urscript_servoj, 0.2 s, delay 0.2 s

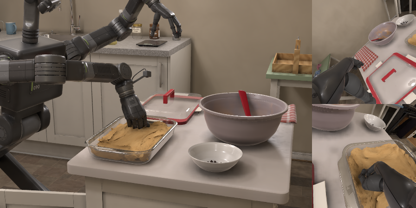R joints 110 12 -104 92 -108 80 -52, 542 25 16, -3 32 -95, 77 -60 -23, 0, tips 36 69 96, 21 42 63, 5 40 64, -10 38 58, -22 37 54. L joints 142 71 -87 97 92 -97 26, 456 401 320, 0 0 -100, -100 0 0, 96, tips 15 12 123, 21 -106 124, 4 -106 125, -13 -107 122, -28 -104 102. Torso joints 175. Base. Camera 1305 -1357 573, -43 86 -28, 89 45 0
servoj([1.9159, 0.2113, -1.8193, 1.6124, -1.8781, 1.3888, -0.9162]) # right
rq_move(255) # right
set_thumb([0.036, 0.069, 0.096]) # right
set_index([0.021, 0.042, 0.063]) # right
set_middle([0.005, 0.040, 0.064]) # right
set_ring([-0.010, 0.038, 0.058]) # right
set_little([-0.022, 0.037, 0.054]) # right
servoj([2.4728, 1.2403, -1.5215, 1.6848, 1.6119, -1.6937, 0.4485]) # left
rq_move(0) # left
set_thumb([0.015, 0.012, 0.123]) # left
set_index([0.021, -0.106, 0.124]) # left
set_middle([0.004, -0.106, 0.125]) # left
set_ring([-0.013, -0.107, 0.122]) # left
set_little([-0.028, -0.104, 0.102]) # left
set_torso([0.175])
set_base([0.000, 0.000, 0.0000])

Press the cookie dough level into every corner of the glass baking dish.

servoj([1.8911, 0.1823, -1.8276, 1.6104, -1.8697, 1.3870, -0.8964]) # right
set_thumb([0.032, 0.063, 0.105]) # right
set_index([0.020, 0.042, 0.063]) # right
set_middle([0.005, 0.041, 0.064]) # right
set_ring([-0.010, 0.038, 0.059]) # right
servoj([2.4758, 1.2392, -1.5194, 1.6780, 1.6127, -1.6963, 0.4438]) # left
set_torso([0.173])
set_base([0.000, 0.000, 0.0002])
